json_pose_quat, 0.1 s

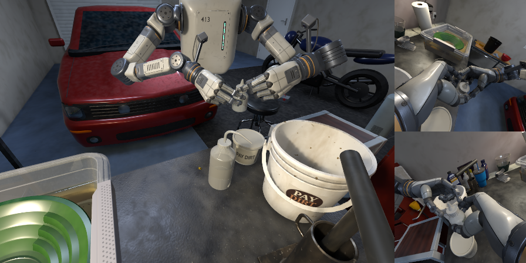R 417 27 269, 9 88 -47, 100 -8 5, 36, tips 16 21 124, 25 71 125, 6 72 125, -10 43 56, -22 42 51. L 430 42 307, -58 -63 -51, -74 67 2, 28, tips 15 -16 125, 15 -76 125, 6 -44 75, -10 -40 66, -21 -39 59. Camera 913 -167 497, -81 11 -58, 12 99 2
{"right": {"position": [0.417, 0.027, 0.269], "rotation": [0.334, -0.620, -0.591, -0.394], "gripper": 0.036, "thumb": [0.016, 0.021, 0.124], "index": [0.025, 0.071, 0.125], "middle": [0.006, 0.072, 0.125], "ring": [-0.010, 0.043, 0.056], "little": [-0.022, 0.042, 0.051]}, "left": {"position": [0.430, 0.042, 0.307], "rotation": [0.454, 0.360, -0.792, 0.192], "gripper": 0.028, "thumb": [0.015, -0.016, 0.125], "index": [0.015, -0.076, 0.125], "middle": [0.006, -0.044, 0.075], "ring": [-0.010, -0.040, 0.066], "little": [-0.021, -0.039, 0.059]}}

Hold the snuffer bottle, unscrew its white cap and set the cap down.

{"right": {"gripper": 0.021, "thumb": [0.020, 0.064, 0.106], "index": [0.021, 0.049, 0.118], "middle": [0.005, 0.051, 0.116]}, "left": {"position": [0.423, 0.038, 0.300], "rotation": [0.447, 0.386, -0.783, 0.195], "gripper": 0.023, "thumb": [0.015, -0.020, 0.125], "index": [0.015, -0.071, 0.125], "middle": [0.006, -0.044, 0.074], "ring": [-0.011, -0.040, 0.066], "little": [-0.021, -0.039, 0.060]}}
